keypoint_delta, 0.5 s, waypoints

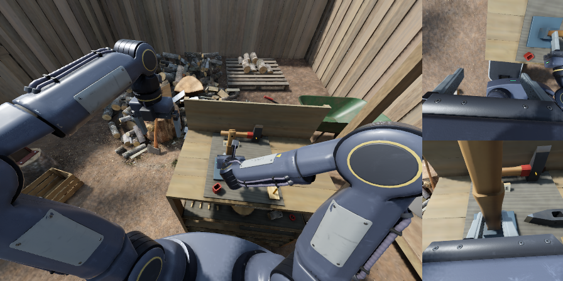R 86 524 415, 7 58 81, 100 -1 -8, 31. L -169 320 358, 0 100 0, 99 0 -11, 110. Base. Camera 664, 0 71 70, 100 0 0

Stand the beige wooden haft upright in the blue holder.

R500520499531500498469501503 L500500500 B500500500
